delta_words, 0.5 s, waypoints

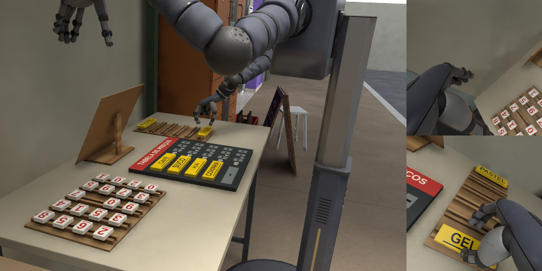R 30 423 1456, -7 97 -21, -96 -1 29, 42, tips 15 18 125, 24 75 126, 7 75 125, -10 40 66, -22 39 59. L -264 52 817, 0 100 0, 90 0 -44, 96, tips 15 12 123, 21 -106 124, 4 -106 125, -13 -107 122, -28 -104 102. Base. Camera 1344, 2 32 95, 100 -6 0

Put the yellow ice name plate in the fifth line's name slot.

R right 5 down 16 away 9 tipright 1 close 1t500500500m500499500r500500500l500500500 L right 0 B500500500
